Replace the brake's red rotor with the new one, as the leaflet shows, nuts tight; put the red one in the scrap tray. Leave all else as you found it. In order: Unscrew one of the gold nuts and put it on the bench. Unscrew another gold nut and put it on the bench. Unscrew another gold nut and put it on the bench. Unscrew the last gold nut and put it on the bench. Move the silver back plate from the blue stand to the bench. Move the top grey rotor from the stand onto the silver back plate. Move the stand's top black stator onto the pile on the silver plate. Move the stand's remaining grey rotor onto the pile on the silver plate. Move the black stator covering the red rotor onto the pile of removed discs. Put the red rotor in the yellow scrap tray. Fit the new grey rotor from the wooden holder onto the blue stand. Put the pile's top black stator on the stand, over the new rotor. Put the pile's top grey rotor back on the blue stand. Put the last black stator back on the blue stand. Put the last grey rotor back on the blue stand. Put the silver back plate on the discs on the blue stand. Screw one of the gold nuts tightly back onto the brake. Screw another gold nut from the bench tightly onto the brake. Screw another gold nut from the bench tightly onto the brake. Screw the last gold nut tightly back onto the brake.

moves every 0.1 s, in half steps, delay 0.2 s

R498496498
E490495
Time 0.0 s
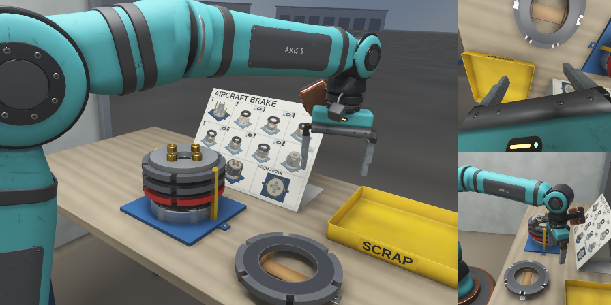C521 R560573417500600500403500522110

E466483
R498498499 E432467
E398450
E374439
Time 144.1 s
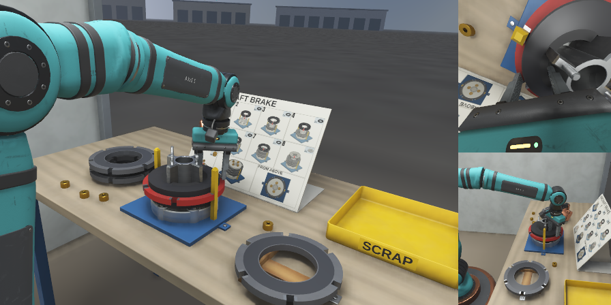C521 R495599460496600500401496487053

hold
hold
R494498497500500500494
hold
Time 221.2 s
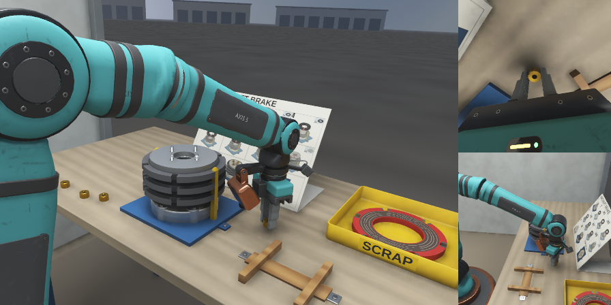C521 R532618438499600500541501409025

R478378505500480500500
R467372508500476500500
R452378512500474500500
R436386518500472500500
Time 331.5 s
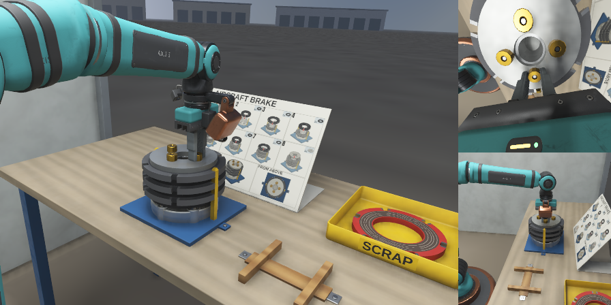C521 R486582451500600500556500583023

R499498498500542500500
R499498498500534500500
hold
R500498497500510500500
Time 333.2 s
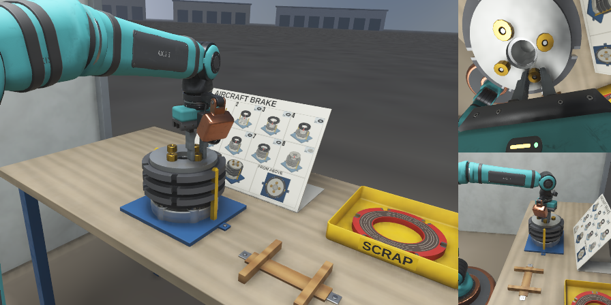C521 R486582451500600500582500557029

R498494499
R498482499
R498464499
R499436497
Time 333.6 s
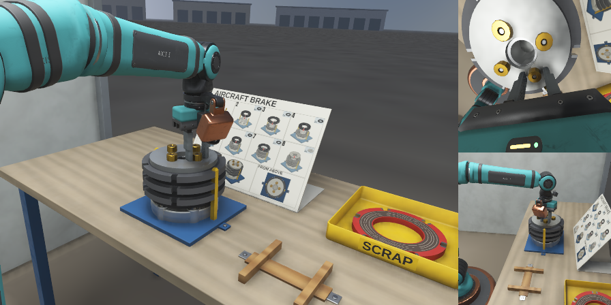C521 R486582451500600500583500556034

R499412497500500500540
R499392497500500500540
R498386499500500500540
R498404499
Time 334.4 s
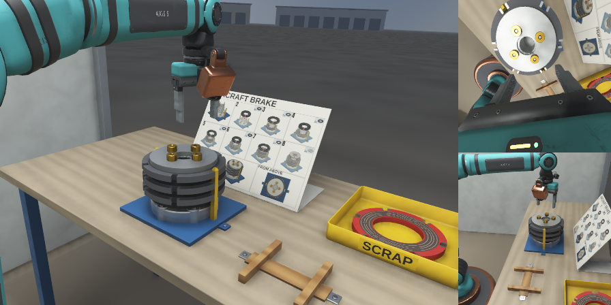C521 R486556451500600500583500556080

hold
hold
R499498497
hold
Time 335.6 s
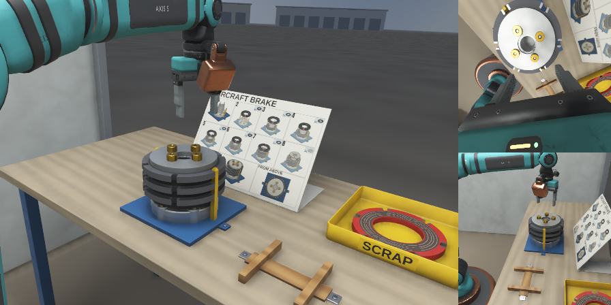C521 R486554451500600500583500556080

done
